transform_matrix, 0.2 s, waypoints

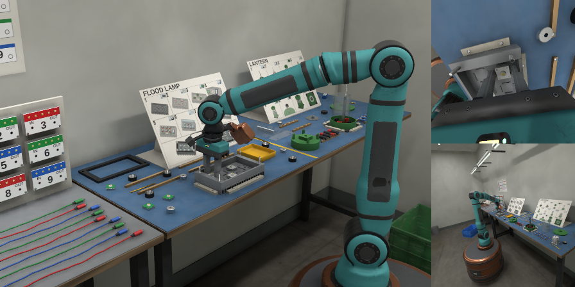R 512 257 35, 1 0 -100, 100 -4 1, 36. Base. Camera -509 1401 730, 62 -70 -36, -75 -66 1
matrix: 0.044 0.999 0.006 0.512 0.999 -0.044 -0.003 0.257 -0.003 0.006 -1.000 0.035; gripper: 0.036
base: 0.000 0.000 0.000

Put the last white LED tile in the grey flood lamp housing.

matrix: 0.044 0.999 0.001 0.512 0.999 -0.044 0.004 0.256 0.004 0.001 -1.000 0.040
